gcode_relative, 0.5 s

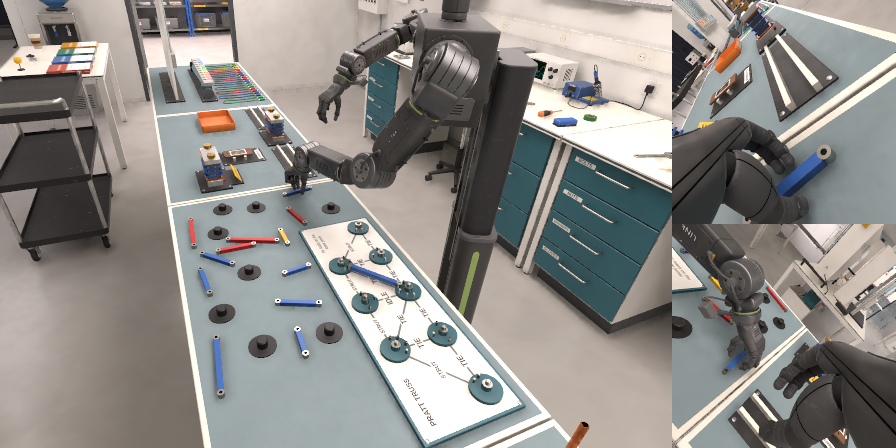R 381 -278 223, 0 0 -100, 76 65 0, 31, tips 13 17 105, 20 61 106, 5 61 105, -9 34 55, -18 33 50. L 469 -131 13, 0 0 -100, -61 79 0, 30, tips 13 -18 104, 20 -60 105, 5 -61 105, -8 -34 56, -18 -33 50. Base. Camera 223 1159 737, 7 -83 -55, -99 -11 3

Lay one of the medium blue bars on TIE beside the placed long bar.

T1 G91 G1 X0.0 Y0.0 Z0.0 A0.0 B0.0 C0.0 S30.6
T2 G91 G1 X-0.1 Y0.0 Z-0.4 A0.1 B0.2 C0.1 S8.4
T2 M100 (thumb) 1.0 -16.4 -0.5
T2 M100 (index) -1.5 7.6 0.5
T2 M100 (middle) -1.9 10.2 0.0
